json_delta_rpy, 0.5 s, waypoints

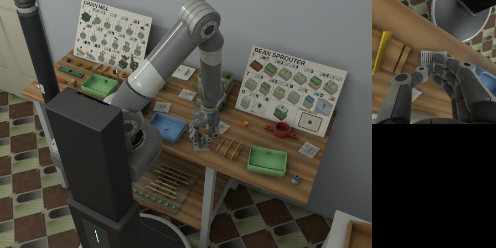R 401 -135 31, -4 7 -100, -47 88 8, 1, tips 0 -14 175, 30 7 177, 0 11 178, -30 9 177. Base. Camera -669 -621 1282, 63 33 -70, 48 -87 2

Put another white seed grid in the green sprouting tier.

{"arm": {"position": {"x": 23.0, "y": 8.8, "z": 44.5}, "rotation": {"roll": 3.5, "pitch": 1.3, "yaw": -1.4}, "grip": 0.00, "thumb": {"thumb_x": 0.0, "thumb_y": 6.4, "thumb_z": -2.6}, "index": {"index_x": 0.0, "index_y": -2.0, "index_z": -1.0}, "middle": {"middle_x": 0.0, "middle_y": -4.2, "middle_z": -2.1}, "ring": {"ring_x": 0.0, "ring_y": -1.6, "ring_z": -0.2}}}
